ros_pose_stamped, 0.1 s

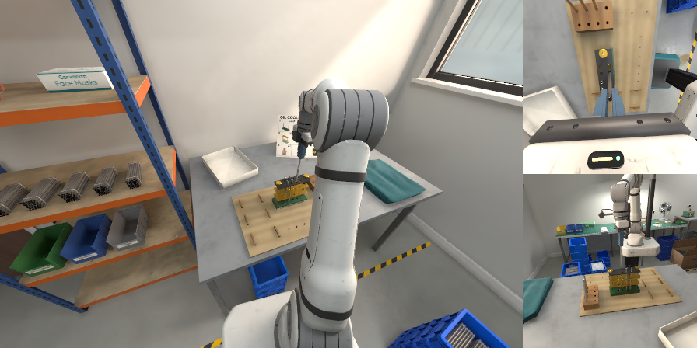R 587 -174 1138, 0 0 -100, -99 -14 0, 7. Base. Camera 7 131 1559, 75 -17 -64, -22 -98 0
pose: {position: {x: 0.5866, y: -0.1738, z: 1.1382}, orientation: {x: 0.756, y: -0.654, z: 0.000, w: 0.001}}
gripper: {position: 0.0074}
base: {forward: 0.0000, left: 0.0000, turn_left: 0.000}

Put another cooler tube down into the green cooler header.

pose: {position: {x: 0.5865, y: -0.1747, z: 1.1326}, orientation: {x: 0.756, y: -0.654, z: 0.000, w: 0.001}}
gripper: {position: 0.0004}
